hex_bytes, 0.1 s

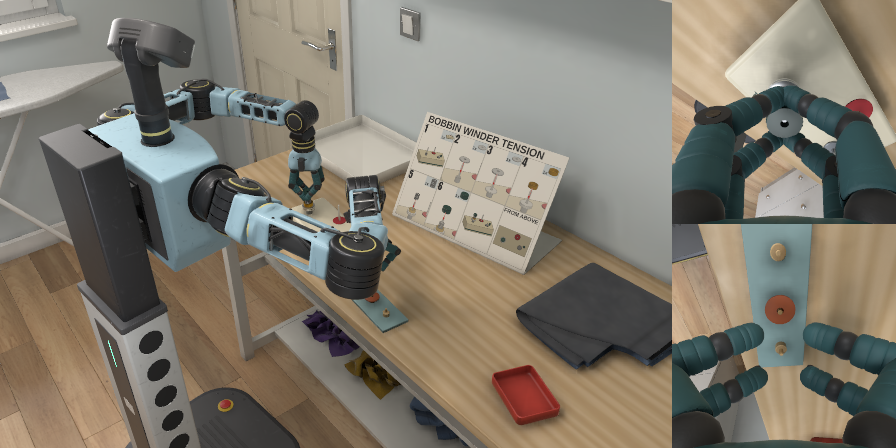R 35 939 1192, 6 100 3, 87 -7 50, 24, tips 19 -20 109, 19 20 109, -19 20 109, -19 -20 109. L -120 913 1511, -1 100 -1, 99 1 -17, 0, tips 19 5 129, 19 -4 130, -19 -4 130, -19 4 130. Base. Camera 1032, -3 56 83, 100 5 0

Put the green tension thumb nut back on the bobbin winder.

800800800800800800C9C8008008008008008008008008008008008008008008007FF81951DF057FE8168028007EF80C8007E480E800819807800800800
